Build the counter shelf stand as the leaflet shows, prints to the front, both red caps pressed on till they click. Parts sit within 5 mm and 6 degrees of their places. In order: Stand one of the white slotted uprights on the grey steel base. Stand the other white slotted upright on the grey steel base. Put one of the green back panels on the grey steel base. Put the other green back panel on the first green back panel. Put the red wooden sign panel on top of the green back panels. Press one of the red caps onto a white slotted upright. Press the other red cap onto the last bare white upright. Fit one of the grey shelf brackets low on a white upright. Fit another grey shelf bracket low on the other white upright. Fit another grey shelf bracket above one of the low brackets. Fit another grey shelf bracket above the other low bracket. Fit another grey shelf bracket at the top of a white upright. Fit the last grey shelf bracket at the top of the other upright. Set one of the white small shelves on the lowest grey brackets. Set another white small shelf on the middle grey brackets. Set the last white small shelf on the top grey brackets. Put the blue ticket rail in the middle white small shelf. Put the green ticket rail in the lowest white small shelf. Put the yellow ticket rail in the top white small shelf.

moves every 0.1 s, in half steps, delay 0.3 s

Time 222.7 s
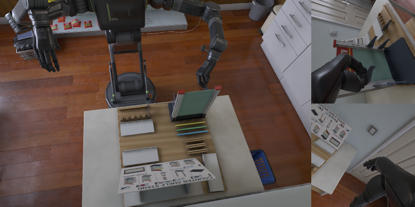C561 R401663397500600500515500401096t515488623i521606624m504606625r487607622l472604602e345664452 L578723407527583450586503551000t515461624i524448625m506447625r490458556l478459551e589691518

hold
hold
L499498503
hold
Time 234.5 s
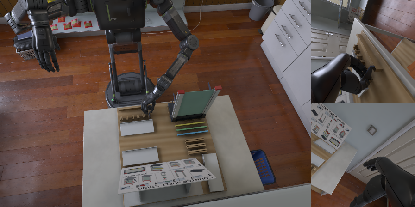C561 R401663397500600500515500401096t515488623i521606624m504606625r487607622l472604602e345664452 L500777393509585447599499515009t515465624i523440625m507443625r490459566l478461560e560722484

Lt500496500i500504500
Lt500501500i500504500m499500500
Li500504500
Lt501491497i499502499m499505498r500500499l501500499
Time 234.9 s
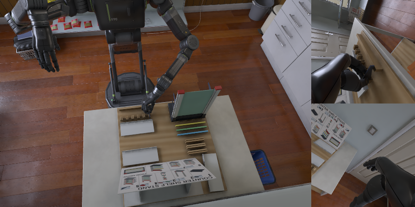C561 R401663397500600500515500401096t515488623i521606624m504606625r487607622l472604602e345664452 L500777393509585447599499515001t515462625i523445625m507447626r490459566l478461560e560722484

Lt501483494i499505497m500509496r500500497l501500498
Lt502477492i498508496m500511495l501500497
Lt502479492i498509496r500500497
Lm498511494r500500497l501500498
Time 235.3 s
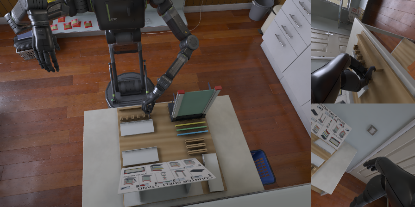C561 R401663397500600500515500401096t515488623i521606624m504606625r487607622l472604602e345664452 L500777393509585447599499515000t515461624i523446625m506447626r490459565l479461559e560722484

Lr500500497l500500498
Lr500500497l500500498
hold
L501494502r500499497l500499498
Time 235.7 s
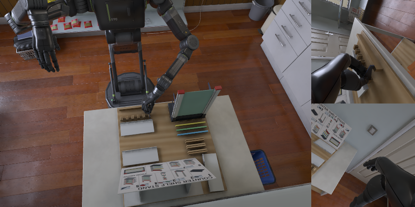C561 R401663397500600500515500401096t515488623i521606624m504606625r487607622l472604602e345664452 L500777393509585447599499515000t515459624i523446625m506447626r490460561l479460556e560722484

L501488502
L503478501
L503464501r500499498l500499498
L501456502
L501454504
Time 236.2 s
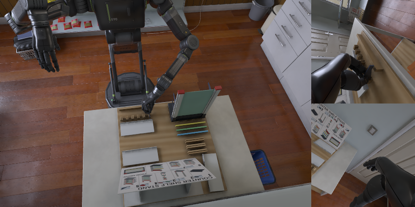C561 R401663397500600500515500401096t515488623i521606624m504606625r487607622l472604602e345664452 L500777393509585447599499515000t515459624i523446625m505447626r490459558l478460553e560722484

L503456503r499499499
L506458504
L513456506498496501500
L526446508498492501500
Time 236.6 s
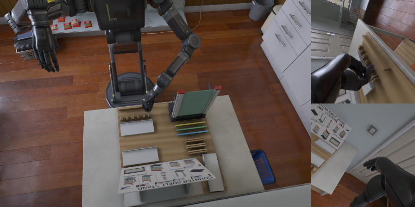C561 R401663397500600500515500401096t515488623i521606624m504606625r487607622l472604602e345664452 L500769393509584447599499515000t515459624i523446625m505447625r490458556l478459551e562719484

L540434512498488501500
L552426517496484501500
L561420518496482501500
L563418519496480499500
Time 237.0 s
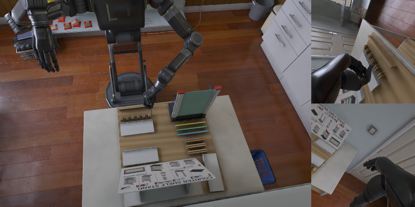C561 R401663397500600500515500401096t515488623i521606624m504606625r487607622l472604602e345664452 L504758394510584447598500519000t515459624i523446625m505447625r490458556l478459551e567714486

L563416519496478499500
L563418519496478499500
L560424516496480501500e533456531
L555430513496484499500e528460527
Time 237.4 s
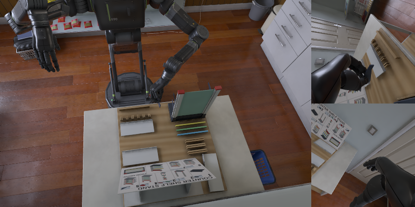C561 R401663397500600500515500401096t515488623i521606624m504606625r487607622l472604602e345664452 L516742397518582446595500531000t515459624i523446625m505447625r490458556l478459551e576707493

L546444506497486499500t501481492r500499500
L540454495498488501500
L531470486498492501500
L520486483
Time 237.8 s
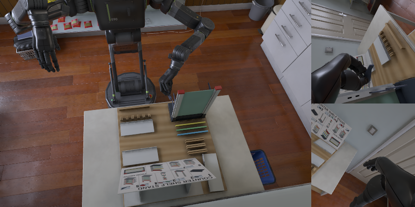C561 R401663397500600500515500401096t515488623i521606624m504606625r487607622l472604602e345664452 L528728400524581446590501543000t515459624i523446625m505447625r490458556l478459551e581700498

L508498485500498500500
L502500493
hold
hold
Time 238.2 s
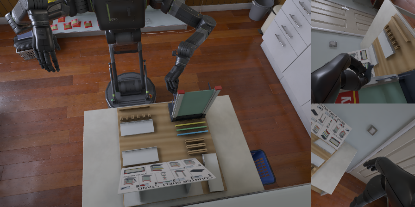C561 R401663397500600500515500401096t515488623i521606624m504606625r487607622l472604602e345664452 L534723397527580447588502548000t515459624i523446625m505447625r490457556l478459551e581698497

hold
hold
hold
hold
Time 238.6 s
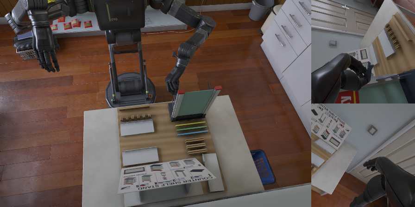C561 R401663397500600500515500401096t515488623i521606624m504606625r487607622l472604602e345664452 L534723397527580447588502548000t515459624i523446625m505447625r490457556l478459551e581699497

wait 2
L497496492501502496500
L495496485500504494500
L493496485500502494500
L493498492
L492496496
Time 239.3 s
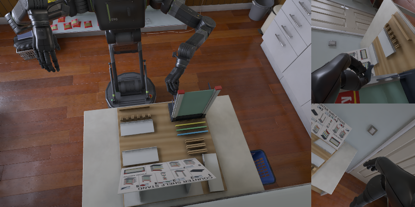C561 R401663397500600500515500401096t515488623i521606624m504606625r487607622l472604602e345664452 L534723395528580447588500547000t515459624i523446625m505447625r490457556l478459551e580699495

L493498498500502500500
L499498503500514500500
L506500504500528500500
L515498506500534500500
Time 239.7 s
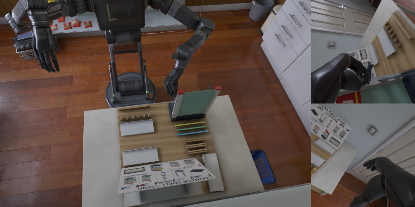C561 R401663397500600500515500401096t515488623i521606624m504606625r487607622l472604602e345664452 L532723393529580447588499547000t515460624i523446625m505448625r490457556l478459551e579699493

L517498507500536500500
L519498506500538500500
L516498505503536501500
L511494501504524501500
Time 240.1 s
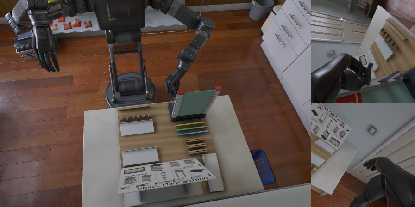C561 R401663397500600500515500401096t515488623i521606624m504606625r487607622l472604602e345664452 L534723394517580442596498527000t515459624i523446625m505448625r490457556l478459551e580698494

L504494501506510500500
L502492499509502501500
L502494499511498501500
L500494500
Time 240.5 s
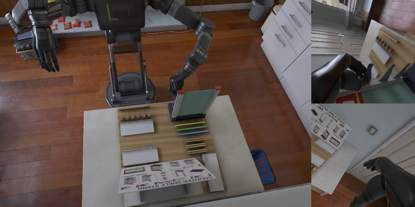C561 R401663397500600500515500401096t515488623i521606624m504606625r487607622l472604602e345664452 L536723394507581442600499510000t515459624i523446625m505448625r490457556l478459551e579698493

L501496502
Lt500481492i498509497m500511494
hold
hold
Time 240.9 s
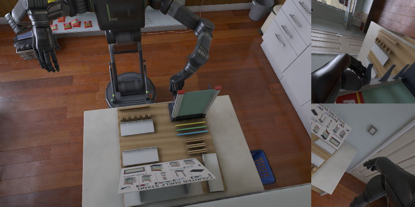C561 R401663397500600500515500401096t515488623i521606624m504606625r487607622l472604602e345664452 L536722394507584446599499510000t515459624i523446625m505448625r490457556l478459551e578697491

hold
L503498501501502504500
L504498501500504506500
L504496501504504505500
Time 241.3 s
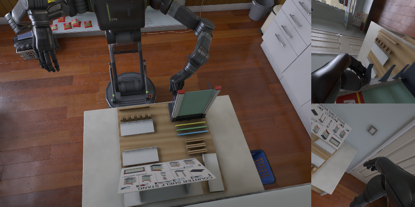C561 R401663397500600500515500401096t515488623i521606624m504606625r487607622l472604602e345664452 L537722394507584446599499510000t515459624i523446625m506448625r490457556l478459551e578697491

L502496499508502504500
L500498500507502502500
L500502500504500501500
L499504503
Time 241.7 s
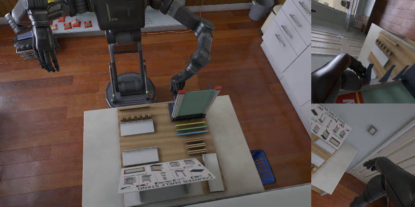C561 R401663397500600500515500401096t515488623i521606624m504606625r487607622l472604602e345664452 L537722394503586449600502508000t515459624i523446625m506448625r490457556l478459551e577698490

L499504503
L499506504496500499500
L499504504491500499500
L499502504491500499500
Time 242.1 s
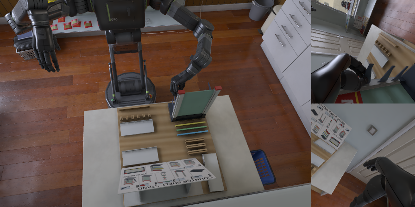C561 R401663397500600500515500401096t515488623i521606624m504606625r487607622l472604602e345664452 L537723393502587450600502508000t515459624i523446625m506448625r490457556l478459551e577698489

hold
hold
hold
hold
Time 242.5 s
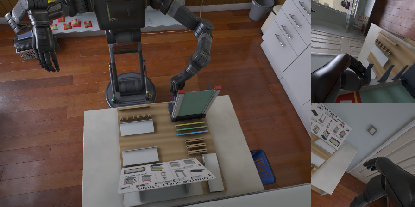C561 R401663397500600500515500401096t515488623i521606624m504606625r487607622l472604602e345664452 L537724394503584446600502508000t515459624i523446625m506448625r490457556l478459551e578699491

L501498502
Lt500486495i499506497m500508496
Lt500496499i500502499m500502499
Lt500501500i500499500m500499500
Lt500501500i500499500m499499500
Lt500502499i500498500m500498499
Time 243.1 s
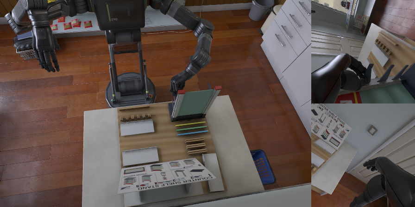C561 R401663397500600500515500401096t515488623i521606624m504606625r487607622l472604602e345664452 L537724394503584446600502508000t515460624i523446625m506447626r490457556l478459551e578699491

Lt500502500i500497500m500498500
Lt500506500i500494500m500493500r500501502l500501501
Lt500505500i500496500m500494500r500502503
Lr500503504l501502505
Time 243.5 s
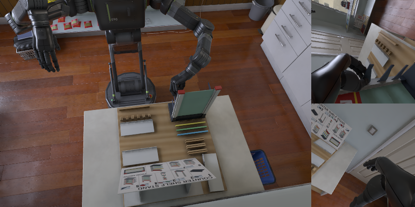C561 R401663397500600500515500401096t515488623i521606624m504606625r487607622l472604602e345664452 L537724394503584446600502508004t515463624i523443625m506445625r490457556l478459551e578699491

Lm501499500r500501506l501501504
Lr500500504
Lr500500502l500500502
Lr500500502
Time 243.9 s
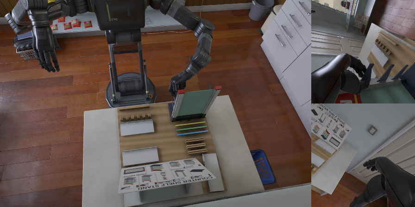C561 R401663397500600500515500401096t515488623i521606624m504606625r487607622l472604602e345664452 L537724394503584446600502508013t515467624i523439625m506439625r490460561l478461555e578699491

Lr500500502l500500502
Lr500500502
Lr500500502l501500502
L499494504
L498488507
L497476511
L498468513
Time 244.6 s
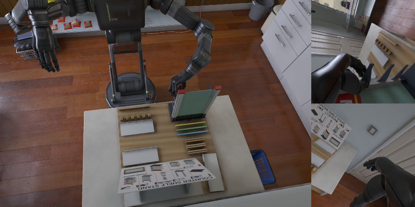C561 R401663397500600500515500401096t515488623i521606624m504606625r487607622l472604602e345664452 L537724394503584446600502508013t515467624i523439625m507439625r490459566l479461559e578699491

L499458517
L496452520
L494450519500498500500e508476504
L488454515501496502500e504480499
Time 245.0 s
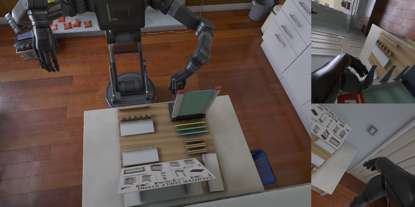C561 R401663397500600500515500401096t515488623i521606624m504606625r487607622l472604602e345664452 L537719395503584446600502508013t515467624i523439625m507439625r490459566l479461559e579697492

L480458502502488506500e499484492
L467466490505480509500e494486483
L458472480506474511500e487492473
L453476473506470513500e483492468
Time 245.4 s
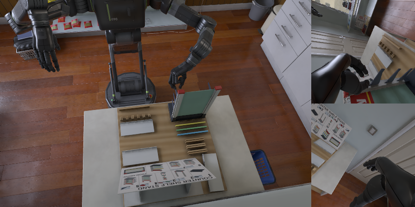C561 R401663397500600500515500401096t515488623i521606624m504606625r487607622l472604602e345664452 L535710398503584447599503510013t515467624i523439625m507439625r490459566l479461559e580693492

L451480472507468515500
L453480471506466513500
L458482476506470511500
L463484478506474511500
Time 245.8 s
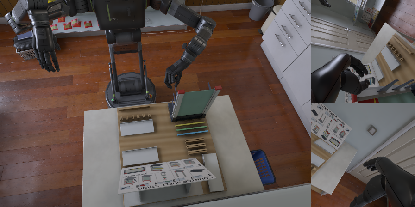C561 R401663397500600500515500401096t515488623i521606624m504606625r487607622l472604602e345664452 L527705394506587452595509529013t515467624i523439625m507439625r490459566l479461559e577691486

L468488481505478509500
L476488485503482508500
L484492490501490504500
L493494498501496502500
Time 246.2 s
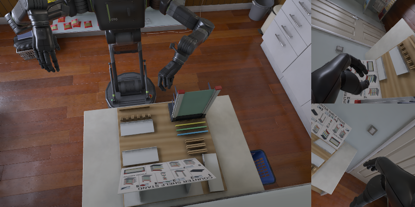C561 R401663397500600500515500401096t515488623i521606624m504606625r487607622l472604602e345664452 L519702389508590457586515548013t515467624i523439625m507439625r490459566l479461559e573690480

hold
hold
hold
hold
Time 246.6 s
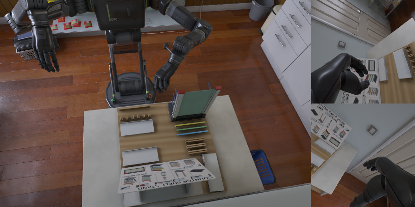C561 R401663397500600500515500401096t515488623i521606624m504606625r487607622l472604602e345664452 L516701387509591459583516554013t515467624i523439625m507439625r490459566l479461559e571689478

hold
Lt500502501i501497501m500499500
Lt500512502i501485503m500491502r500501505l500501502
Lt500527502i499473502m499481503r499497529l502504514
Lt500537499i499463499m498468502r497469552l499488540
Lt500532497i497473497m498468499r498444548l493455546
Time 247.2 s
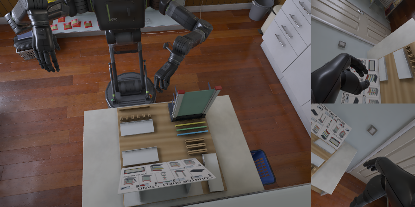C561 R401663397500600500515500401096t515488623i521606624m504606625r487607622l472604602e345664452 L516701387509591459583516554020t515471625i524434627m507437626r490460567l479461560e571689478

Lt500520496i498483496r499438523l491434525
Lm499486497r500467504l493447502
Lr500484498l499477494
Ll501493496
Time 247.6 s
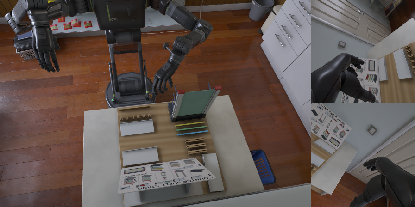C561 R401663397500600500515500401096t515488623i521606624m504606625r487607622l472604602e345664452 L516701387509591459583516554091t515507624i522400626m505403627r487420623l475435608e571689478

hold
B498495505
B492484516
B485470531
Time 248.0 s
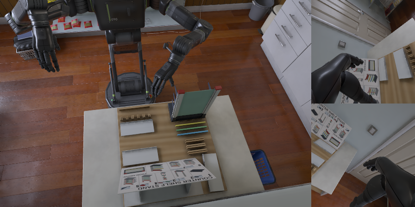C561 R401663397500600500515500401096t515488623i521606624m504606625r487607622l472604602e345664452 L516701387509591459583516554096t515512623i521397625m504394625r488394622l473398604e571689478

B479458543
B478454546
B479457543
B484468532
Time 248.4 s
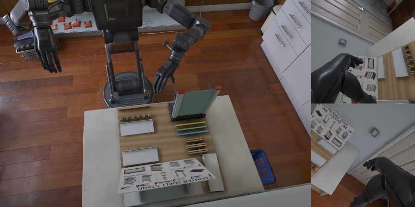C561 R401663396500600500523500403096t515488623i521606624m504606625r487607622l472604602e338664448 L516702396511591460578517560096t515512623i521397625m504394625r487394622l473399604e563689491

B492483518
hold
hold
hold
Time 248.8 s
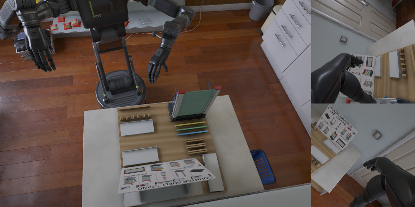C561 R394663397501600500532499405096t515488623i521606624m504606625r487607622l472604602e333664442 L510700407516591461572516567096t515512623i521397625m504394625r487394622l473399604e552689505

hold
hold
hold
hold
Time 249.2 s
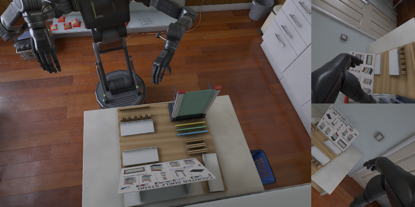C561 R399663396500600500532500405096t515488623i521606624m504606625r487607622l472604602e333664441 L514702406515591461572517567096t515512623i521397625m504394625r487394622l473399604e551689506

hold
hold
hold
hold
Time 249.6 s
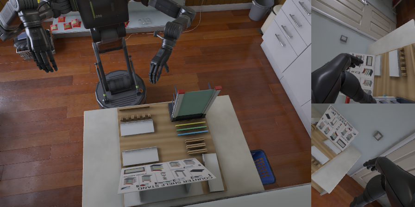C561 R397663396500600500532500405096t515488623i521606624m504606625r487607622l472604602e332664441 L512701406516591461572516567096t515512623i521396625m504394625r487394622l473399604e551689506

hold
R497502503 L499502503e496512495
R499512503e502516499 L501512502e496524495
R501524502e501526497 L501526502e496538495
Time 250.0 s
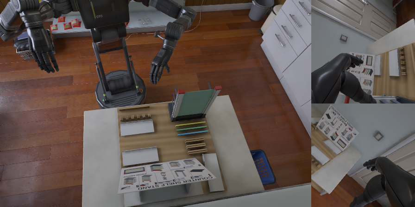C561 R398663396500600500532500405096t515488623i521606624m504606625r487607622l472604602e333664441 L513701406516591461572516567096t515512623i521396625m504394625r487394622l473399604e551689506

R501532502e501534497 L501532502e496546495
R501538502e501540496 L499538503e496552493
R501548502e499548496 L499548503e498558494
R501552502e499552496 L500554500e498560494
